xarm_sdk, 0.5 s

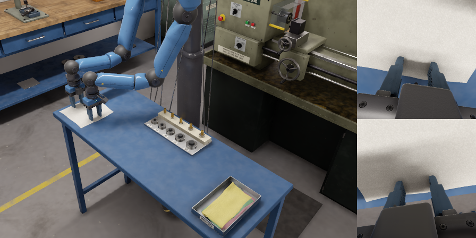R 558 -159 16, 0 0 -100, 98 19 0, 44. L 528 2 16, 1 0 -100, -98 -18 -1, 44. Base. Camera 1084 1490 1141, -48 -65 -59, -81 58 3
right.set_servo_cartesian([558.0, -158.9, 16.2, 179.9, -0.1, 100.8])
right.set_gripper_position(396)
left.set_servo_cartesian([528.2, 2.5, 16.0, -179.7, -0.1, -79.6])
left.set_gripper_position(399)
base.move(0.0, 0.0, 0.0)

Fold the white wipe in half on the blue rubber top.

right.set_servo_cartesian([558.4, -158.6, 13.9, 179.6, 0.3, 100.2])
left.set_servo_cartesian([528.1, 2.5, 14.0, -179.7, -0.1, -79.6])
base.move(0.0, -0.1, 0.0)
